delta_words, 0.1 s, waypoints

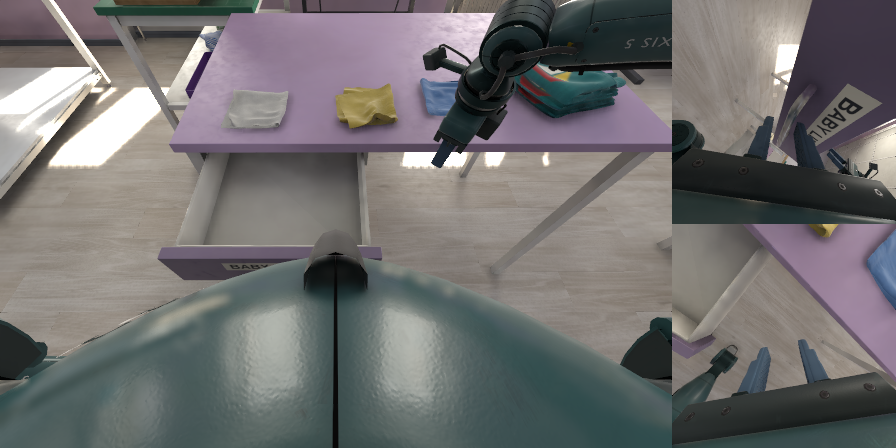R 197 346 380, 0 98 22, 57 -18 80, 40. L -148 536 177, 58 39 72, 1 -88 47, 30. Base. Head 0 57. Camera 1248, 0 84 54, 100 0 0

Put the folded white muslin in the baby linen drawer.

R left 1 away 1 tipaway 0 L left 20 up 10 near 15 cw 6 tipright 3 B500500500 E500498
